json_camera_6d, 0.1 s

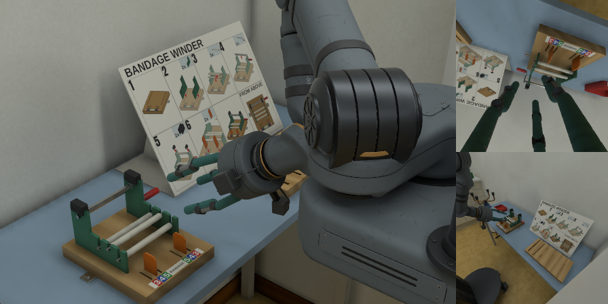R -68 65 1126, -64 26 73, 8 96 -27, 59. Base. Camera 766, 0 -87 -49
{"arm": {"position": [-0.068, 0.065, 1.126], "rotation": [0.765, 0.114, 0.633, 0.080, 0.960, -0.270], "gripper": 0.059}, "base": [0.000, 0.000, 0.000]}

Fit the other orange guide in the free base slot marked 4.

{"arm": {"position": [-0.068, 0.063, 1.126], "rotation": [0.765, 0.114, 0.634, 0.078, 0.960, -0.268], "gripper": 0.060}, "base": [0.000, 0.000, 0.000]}
